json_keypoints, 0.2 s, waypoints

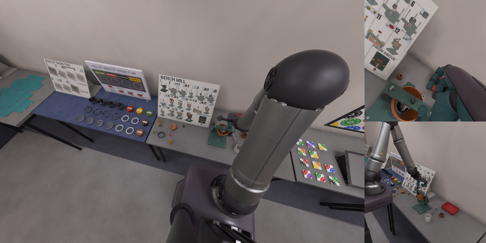R 454 -5 1041, -1 3 -100, 100 0 -1, 20, tips 16 23 107, 17 71 108, 6 43 74, -10 41 64, -21 39 59. Base. Camera 7 172 1716, 50 14 -85, 26 -97 0
{"arm": {"points": [454.8, -7.8, 1161.4, 433.7, -4.6, 1041.7, 473.3, -4.6, 1041.3], "thumb": [16.5, 22.7, 106.8], "index": [16.7, 71.0, 108.1], "middle": [6.5, 43.4, 73.7], "ring": [-9.8, 41.1, 64.4], "little": [-21.1, 39.2, 59.1]}, "base": [0.0, 0.0, 0.000]}

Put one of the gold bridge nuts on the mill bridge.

{"arm": {"points": [455.4, -8.0, 1173.4, 433.9, -5.0, 1053.7, 473.7, -4.9, 1053.2], "thumb": [16.4, 22.8, 106.8], "index": [16.6, 71.1, 108.1], "middle": [6.5, 43.3, 73.7], "ring": [-9.9, 41.1, 65.1], "little": [-20.8, 39.3, 59.3]}}
